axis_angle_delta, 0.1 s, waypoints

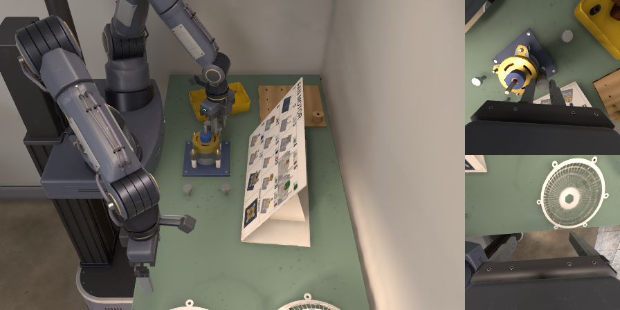R 231 -542 256, 0 0 -100, 0 -100 0, 110. L 354 17 115, 0 0 -100, 64 76 0, 28. Base. Camera 402 -1026 1086, 0 69 -73, 100 0 0

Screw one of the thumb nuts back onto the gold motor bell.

right position: 0.0 0.0 0.0; rotation: -0.89 -0.44 -0.07 0.1
left position: 0.0 0.0 0.0; rotation: 0.01 0.01 1.00 4.5; gripper: 0.0
base: 0.0 0.0 0.0
